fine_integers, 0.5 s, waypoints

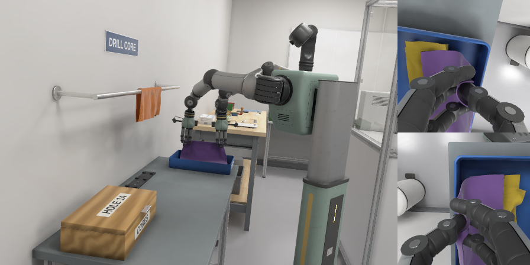R 557 -17 128, -3 -8 -100, -68 73 -4, 0, tips 0 -6 145, 23 -6 143, 0 9 150, -23 -3 144. L 709 124 124, 6 1 -100, 67 -74 3, 0, tips 0 4 144, 23 3 144, 0 -11 149, -23 7 143. Base. Camera -824 1421 534, 73 -66 -17, -66 -75 7
55745,-1701,12797,11288,-28676,1047,0,0,-609,14465,2303,-621,14346,0,944,15018,-2303,-327,14390,70894,12389,12434,29211,11346,911,0,0,373,14441,2303,334,14396,0,-1115,14920,-2303,657,14347,0,0,0

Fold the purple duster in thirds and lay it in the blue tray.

55731,-1691,12794,11288,-28675,1045,0,0,559,13890,2303,-589,14375,0,-695,14370,-2303,-399,14353,70804,12536,12378,29210,11350,912,0,0,-845,13850,2303,274,14365,0,312,14311,-2303,684,14334,-10,-5,-2
